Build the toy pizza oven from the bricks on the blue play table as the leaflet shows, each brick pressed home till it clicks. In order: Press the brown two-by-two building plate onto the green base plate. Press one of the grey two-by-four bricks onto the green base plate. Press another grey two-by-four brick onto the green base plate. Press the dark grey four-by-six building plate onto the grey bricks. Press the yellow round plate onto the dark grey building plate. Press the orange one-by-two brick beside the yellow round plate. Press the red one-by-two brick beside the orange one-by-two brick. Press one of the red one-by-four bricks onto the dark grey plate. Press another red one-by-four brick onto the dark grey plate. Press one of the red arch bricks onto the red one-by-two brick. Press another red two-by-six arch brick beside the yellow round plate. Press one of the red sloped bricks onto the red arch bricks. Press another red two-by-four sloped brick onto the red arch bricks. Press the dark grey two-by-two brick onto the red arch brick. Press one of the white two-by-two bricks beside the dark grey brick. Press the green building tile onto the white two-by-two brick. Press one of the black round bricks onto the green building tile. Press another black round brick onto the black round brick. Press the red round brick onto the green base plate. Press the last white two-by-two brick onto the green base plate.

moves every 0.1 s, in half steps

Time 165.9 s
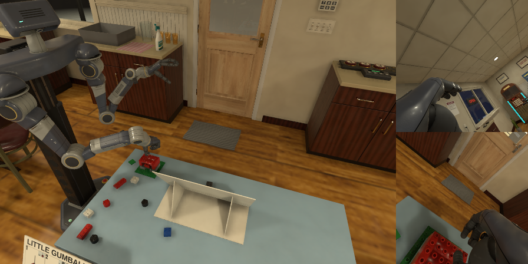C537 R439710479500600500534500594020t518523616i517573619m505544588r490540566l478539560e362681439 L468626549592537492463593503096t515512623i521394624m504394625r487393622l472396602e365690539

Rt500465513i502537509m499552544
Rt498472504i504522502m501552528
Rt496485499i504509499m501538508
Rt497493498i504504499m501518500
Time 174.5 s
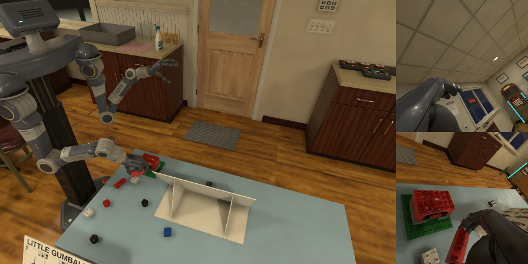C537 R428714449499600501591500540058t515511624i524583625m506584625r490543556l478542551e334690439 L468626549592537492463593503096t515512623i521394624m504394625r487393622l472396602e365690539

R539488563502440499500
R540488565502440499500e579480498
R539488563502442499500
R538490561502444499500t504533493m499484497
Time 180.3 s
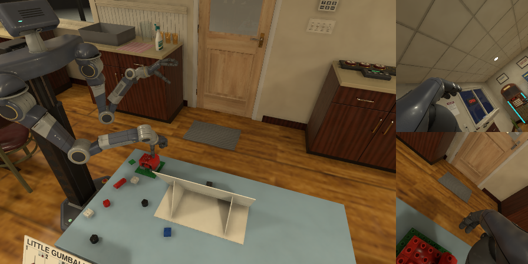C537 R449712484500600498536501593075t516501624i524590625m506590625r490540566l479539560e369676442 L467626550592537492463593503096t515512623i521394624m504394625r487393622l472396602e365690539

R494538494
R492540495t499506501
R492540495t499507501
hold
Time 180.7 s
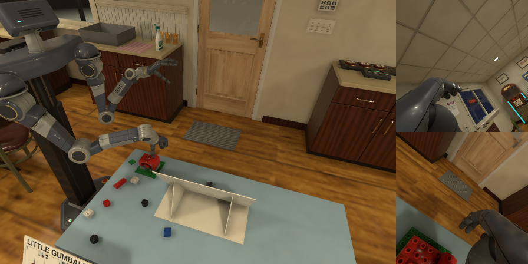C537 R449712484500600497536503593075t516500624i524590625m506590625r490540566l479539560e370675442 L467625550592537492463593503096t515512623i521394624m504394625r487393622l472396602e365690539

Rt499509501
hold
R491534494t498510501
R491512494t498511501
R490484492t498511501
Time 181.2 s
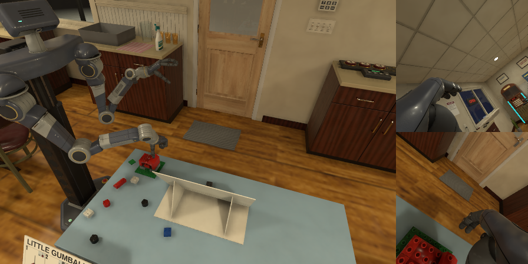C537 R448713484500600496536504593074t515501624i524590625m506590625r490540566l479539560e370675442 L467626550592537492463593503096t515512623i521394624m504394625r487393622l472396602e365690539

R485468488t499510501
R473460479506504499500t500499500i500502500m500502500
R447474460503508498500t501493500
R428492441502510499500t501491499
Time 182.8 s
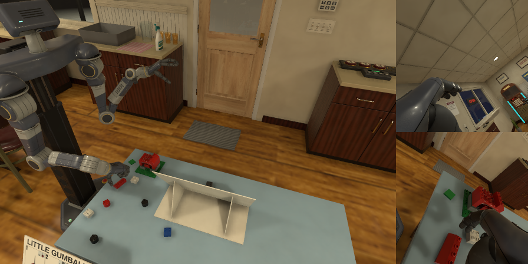C537 R402726445500600500558500581075t515502624i524592625m506592625r490540566l479539560e318690444 L468626549592537492463593503096t515512623i521394624m504394625r487393622l472396602e365690539

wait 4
R498500501
hold
R498500501
hold
hold
R497510499
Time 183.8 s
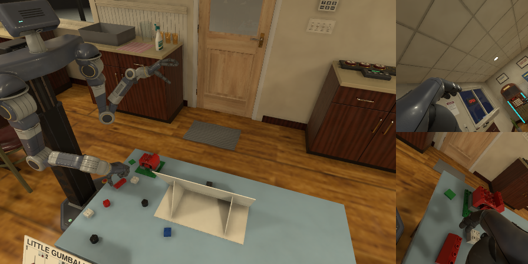C537 R402726445500600500558500581075t515502624i524592625m506592625r490540566l479539560e318690444 L468626549592537492463593503096t515512623i521394624m504394625r487393622l472396602e365690539

R497520499
R497524499
R500526500
R500524500
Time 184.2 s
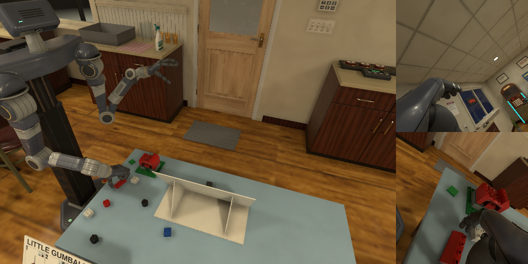C537 R402731445500600500558500581075t515502624i524592625m506592625r490540566l479539560e317690444 L467626549592537492463593503096t515512623i521394624m504394625r487393622l472396602e365690539

R498518501
R497510499
hold
hold
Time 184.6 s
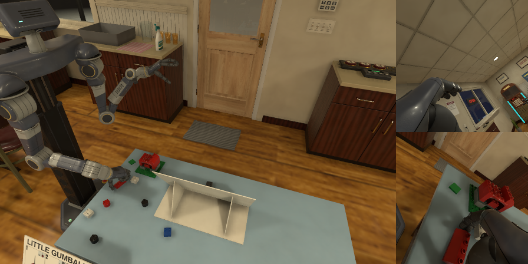C537 R402734445500600500558500581075t515502624i524592625m506592625r490540566l479539560e317690444 L468626549592537492463593503096t515512623i521394624m504394625r487393622l472396602e365690539

Rt500506500i500496500m500496500
Rt500514500i500488500m500488500
Ri500488500m500488500
Rt500505500i500495500m500495500
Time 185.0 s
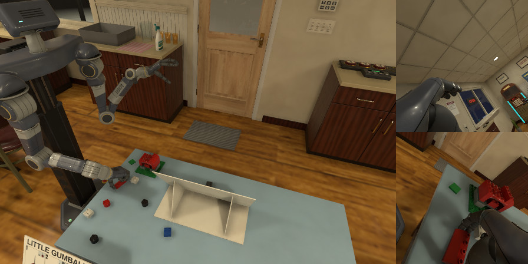C537 R402734445500600500558500581060t515509624i524584625m506584626r490540566l479539560e317690444 L468626549592537492463593503096t515512623i521394624m504394625r487393622l472396602e365690539

Rt501507500
Rt502520499i499493500m500493499r500500497l500500498
Rt502532495i498487499m500487497
Rt502533494i498484499m500485497r500500497l501500497
Rt502533493i499482498m499483496r500500497
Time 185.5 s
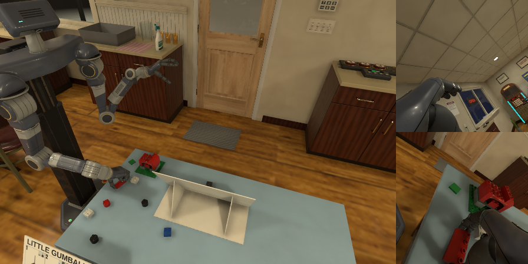C537 R402734445500600500558500581058t515512625i524585626m506585625r490540563l479539557e317690444 L468626549592537492463593503096t515512623i521394624m504394625r487393622l472396602e365690539

Ri499482498r500500497l501500498
Rr500500497l500500498
Rr500500497l500500498
hold
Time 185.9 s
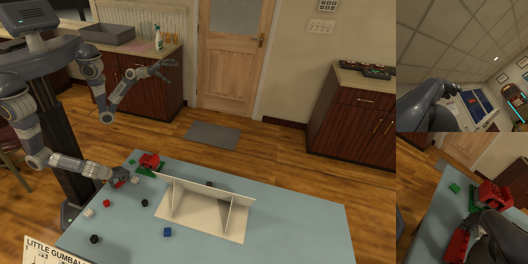C537 R402734445500600500558500581058t515512625i524584626m506584625r490540560l479539554e317690444 L468626549592537492463593503096t515512623i521394624m504394625r487393622l472396602e365690539

R500496500r500501497l500501498
R500480500
R498458501
R498438501r499501499l500501498
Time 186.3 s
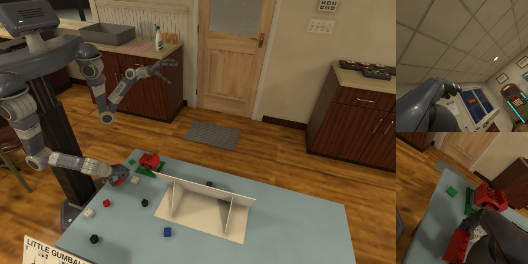C537 R402727445500600500558500581058t515512625i524584626m506584625r491541557l479540553e318690444 L468626549592537492463593503096t515512623i521394624m504394625r487393622l472396602e365690539

R497424499
R497418499
R499420498r500501499l500501499
R498436501
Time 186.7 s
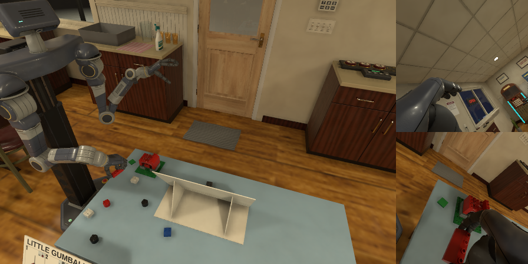C537 R402710445501600499558500581058t515512625i524584626m506584625r490542556l478542551e322690442 L468626549592537492463593503096t515512623i521394624m504394625r487393622l472396602e365690539

R498454501
R498474501
hold
hold
hold
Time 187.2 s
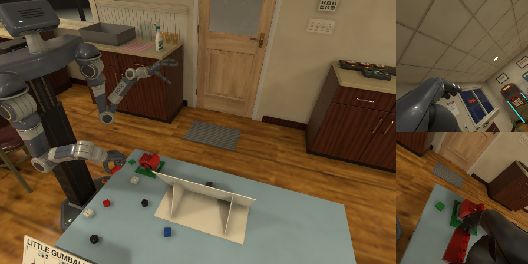C537 R402706445500600500558500581058t515512625i524584626m506584625r490542556l478542551e325690441 L468626549592537492463593503096t515512623i521394624m504394625r487393622l472396602e365690539

B500500503
B500500510
Rt501532493m500484497r500501500 B500500521
B500500532
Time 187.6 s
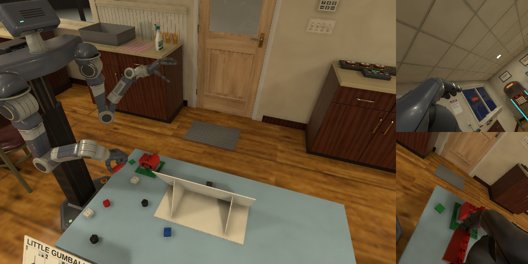C537 R403706448500600500556500583058t515512625i524584626m506584625r490542556l478542551e327690441 L466626554593537495463593502096t515512623i521394624m504394625r487393622l472396602e364690540

B500500543
B500499552
B500499559
B501500566
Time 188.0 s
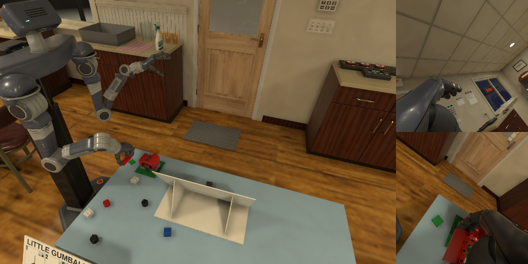C537 R411706462500600500540500592058t514512625i524584625m506584625r490543556l478542551e336690442 L453626578592537512463593495096t515512623i521394624m504394625r487393622l472396602e356690545

B501500571
B500499575
B500499577
B500499577
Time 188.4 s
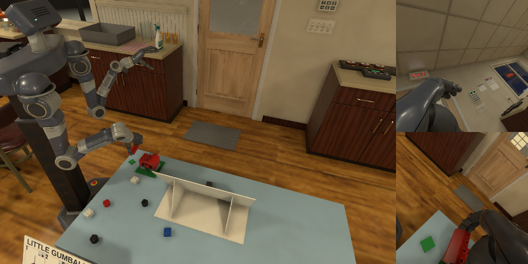C537 R416706480500600500520500598058t514512625i524584625m506584625r490543556l478542551e348690446 L435626602588538530464593488096t515512623i521394624m504394625r487393622l472396602e345690551

B500500575
B500500573
B501499568
B501499561
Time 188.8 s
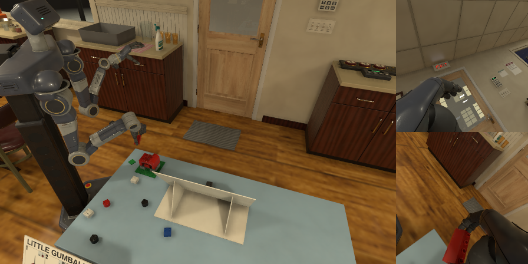C537 R418706503500600500496500600058t514512625i524584625m506584625r490543556l478542551e359690452 L406626626578538551469593480096t515512623i521394624m504394625r487393622l472396602e333690554

B500500554
B500500545
B500500535
B500500525
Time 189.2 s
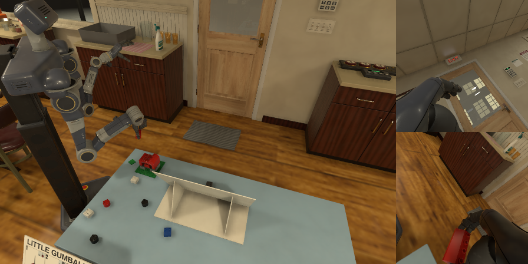C537 R416706515500600500483500599058t514512625i524584625m506584625r490543556l478542551e365690458 L388626635570537560471593476096t515512623i521394624m504394625r487393622l472396602e325690555

B500500514
hold
Rt503532493
hold
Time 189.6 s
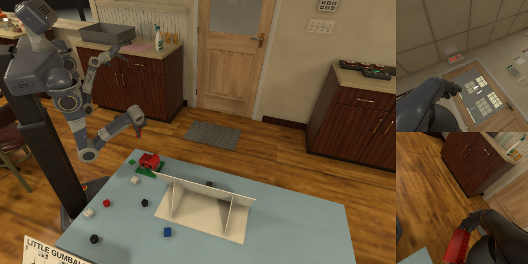C537 R416706516500600500481500598058t514512625i524584625m506584625r490543556l478542551e366690459 L386626636570538561472593475096t515512623i521394624m504394625r487393622l472396602e323690555

hold
hold
R503486488500502500500
R506476475500506500500
R516484453500516500500
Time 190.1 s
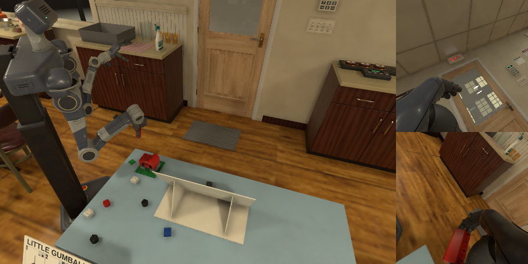C537 R417704515500600500483500599058t514512624i524584625m506584625r490543556l478542551e367690459 L387626636570537561472593475096t515512623i521394624m504394625r487393622l472396602e323690555

R524500432500526500500
R527510420500532498500
R528518414500534498500
R528522414500534500500
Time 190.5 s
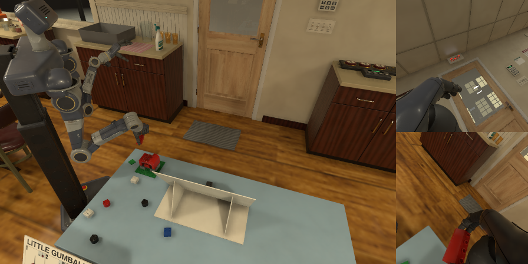C537 R423705497501600500507499600058t514512624i524584625m506584625r490543556l478542551e359690457 L386626636570537561472593475096t515512623i521394624m504394625r487393622l472396602e323690555

R528522416498534500500
R525524426498532500500
R522526438498526500500
R513526458498518500500t504532493
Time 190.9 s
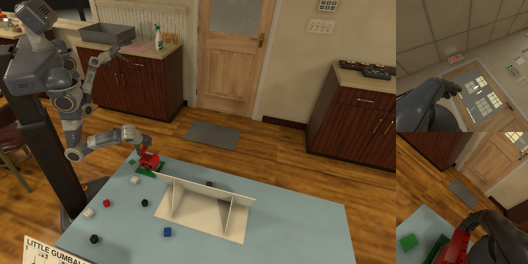C537 R429710481501600500530500595058t514512624i524584625m506584625r490543556l478542551e355689458 L387626636570537561472593475096t515512623i521394624m504394625r487393622l472396602e323690555

R505522479500512500500
R502514492
hold
R498498500499500498500
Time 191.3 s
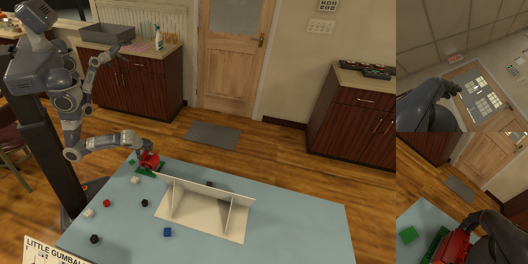C537 R430714478500600500535500594058t515512625i524584625m506584625r490543556l478542551e353689458 L387626636570537561472593475096t515512623i521394624m504394625r487393622l472396602e323690555

R498498500
hold
hold
R500500500500498500500
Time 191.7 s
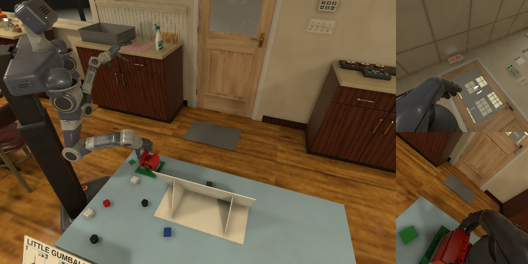C537 R430714478501600499535500594058t515512625i524584625m506584625r490543556l478542551e353689458 L387626636570537561472593475096t515512623i521394624m504394625r487393622l472396602e323690555

R500502500
R500504498501498502500
R500506498
R500506500500500500500
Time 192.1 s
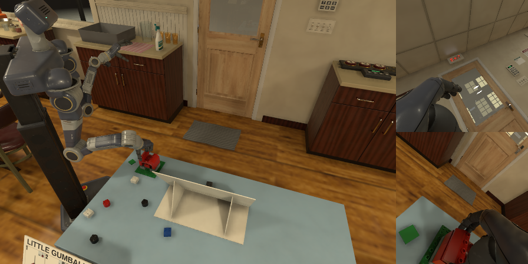C537 R430715478500600500534500594058t515512625i524584625m506584625r490543556l478542551e354689458 L387626636570537561472593475096t515512623i521394624m504394625r487393622l472396602e323690555

R498506500
hold
hold
hold
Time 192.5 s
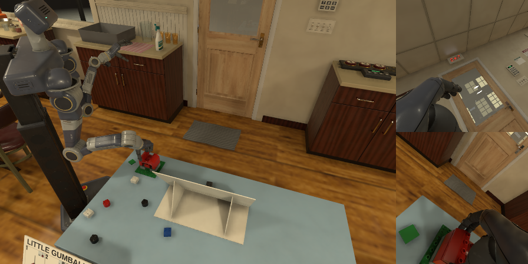C537 R430715478500600499534500594058t515512624i524584625m506584625r490543556l478542551e353689458 L386626636570537561472593475096t515512623i521394624m504394625r487393622l472396602e323690555

R498504500t501532493
R498508500
R498510500
R499514498
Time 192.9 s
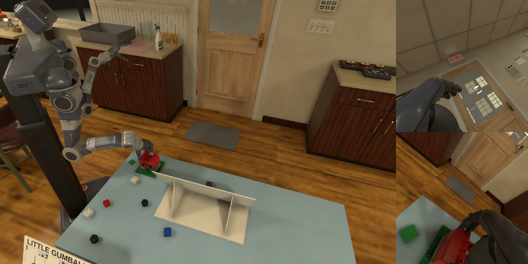C537 R430716478501600500534500594058t515511624i524584625m506584625r490543556l478542551e353689458 L386626636570537561472593475096t515512623i521394624m504394625r487393622l472396602e323690555

hold
hold
R499506498t501525496i499488499m500488498
R499500498t500509500i500496500m500496500
Rt500499500i500501500m500501500
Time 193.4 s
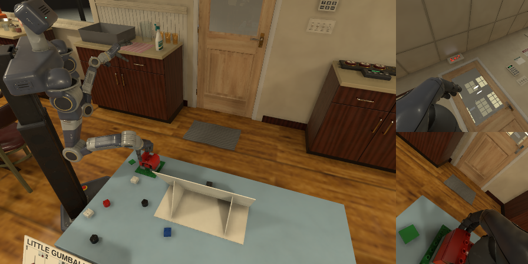C537 R430716478500600500534500594058t515511624i524584625m506584625r490543556l478542551e353689458 L387626636570538561472593475096t515512623i521394624m504394625r487393622l472396602e323690555

R498496500t500498500i500502500m500502500
R498480500t500497500i500503500m500503500
R499462504t500496500i500504500m500504500
R508466525t500492500i500505500m500505500r500499502l500498503
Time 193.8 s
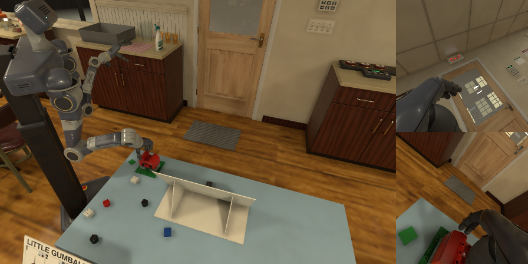C537 R430711479500600500534500594066t515507624i524588625m506588625r490543556l478542551e355689458 L387626636570537561472593475096t515512623i521394624m504394625r487393622l472396602e323690555

R515480545t500495500i500502500m500502500r500498506
R517494548t500498500r500499504l501498506
R513502538502500500500t500501500r500499503l500500504
R505506520r500500502l500500502
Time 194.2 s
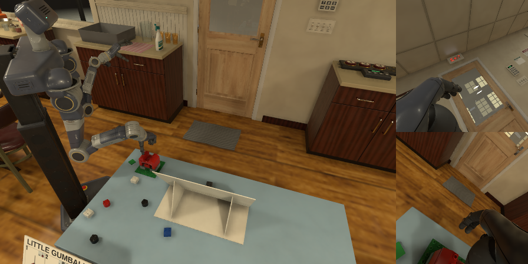C537 R433709488500600500534500594072t515503625i524590625m506590625r490541561l478540556e359690458 L387626636569538561472593475096t515512623i521394624m504394625r487393622l472396602e323690555

R501506504t500501500l500500502
R498508500r500500502
R499512498r500500502
R499514498r500500502l501500501
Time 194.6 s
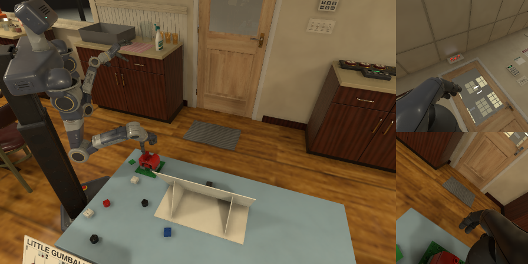C537 R434711489500600500534500594071t515504624i524590625m506590625r490541563l478540558e359690458 L386626636570537561472593475096t515512623i521394624m504394625r487393622l472396602e323690555

R499516498r500500502
R499522498l500500501
R499526496l500499501
R497528495t501502500r500499501
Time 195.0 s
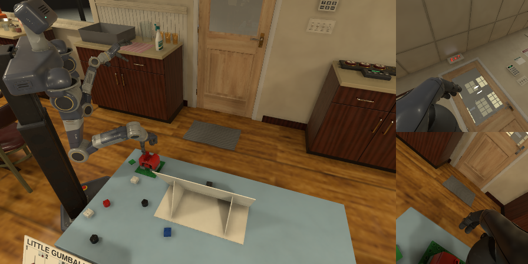C537 R434712490501600499534501594073t514502624i524590625m506590625r490541565l479540559e359690458 L386626636570537561472593475096t515512623i521394624m504394625r487393622l472396602e323690555

R498534493
R498536493t500503501
R498540493t500504501
hold
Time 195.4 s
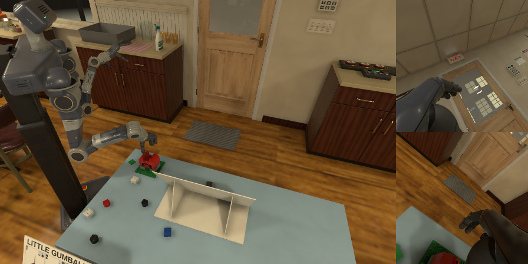C537 R434712490501600497534503594073t515501624i524590625m506590625r490540566l479539559e359690458 L386626636570537561472593475096t515512623i521394624m504394625r487393622l472396602e323690554

R498540491
Rt501505501
Rt501506502
R498534491
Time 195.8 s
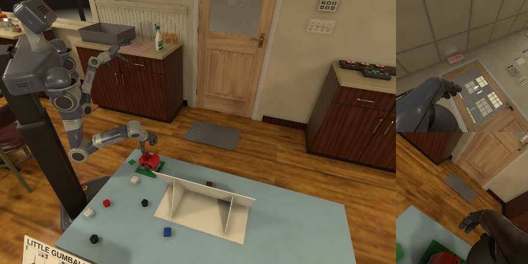C537 R434713490500600495534504594073t515502624i524590625m506590625r490540566l479539559e359690458 L386626636570537561472593475096t515512623i521394624m504394625r487393622l472396602e323690554

R498512491t501506502
R498486491t501506501
R499466496
R498458500
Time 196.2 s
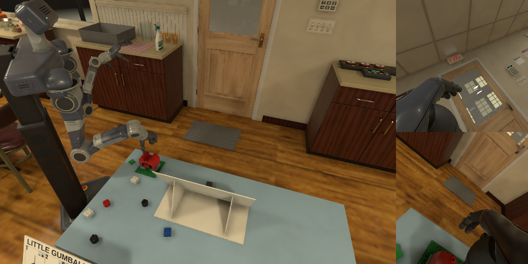C537 R434709489499600498534502594067t516507625i524590625m506590625r490540566l479539559e360690458 L387626636570538561472593475096t515512623i521394624m504394625r487393622l472396602e323690555

R498472500t499497499
Rt499496499
R498498500
hold
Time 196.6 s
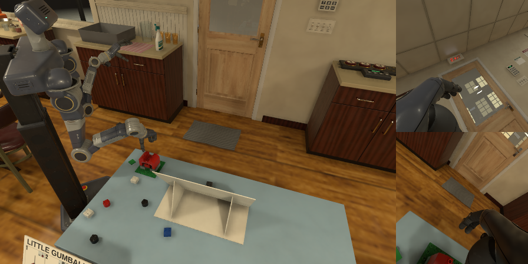C537 R434706489500600500534500594071t515504624i524590625m506590625r490540566l479539559e362690459 L386625636570537561472593475096t515512623i521394624m504394625r487393622l472396602e323690555

hold
Rt500498500i499502500m500495499
Rt500493500i496508500m499478491
Rt500488500i494513500m499458469
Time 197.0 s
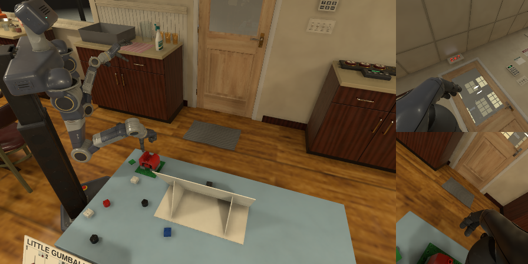C537 R434706489500600500534500594070t515500624i522595626m506575620r490540566l479539559e362690459 L387626636570537561472593475096t515512623i521394624m504394625r487393622l472396602e323690555

Rt500486499i493512499m500461455
Ri495508498m501478460
Ri497503499
hold
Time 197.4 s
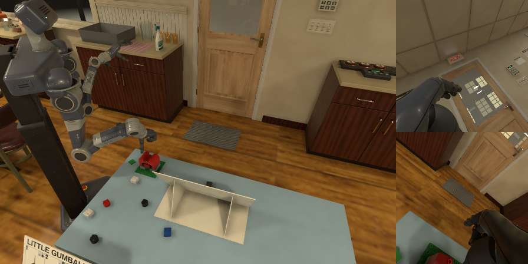C537 R434706489500600500534500594070t515489623i516604624m506544576r490540566l479539559e362690459 L387626636570537561472593475096t515512623i521394624m504394625r487393622l472396602e323690555

hold
hold
R508486494500504500500t500509501i500496501
R520476487500508500500t500515501i500489502
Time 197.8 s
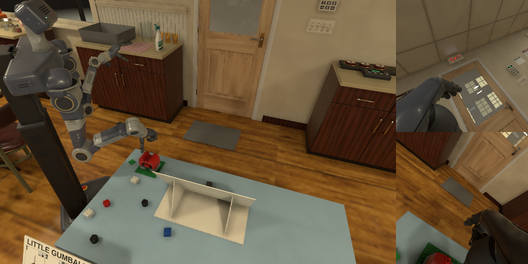C537 R435704488500600500536500593065t515493624i515603625m506543575r490540566l479539559e363690459 L386626636570537561472593475096t515512623i521394624m504394625r487393622l472396602e323690555

R541484476500516500500t500515498i500489501
R560502466500526500500t500512493i500486495
R572512461500532500500t501512486i500489491
R577518458500536500500t501510485i501486483
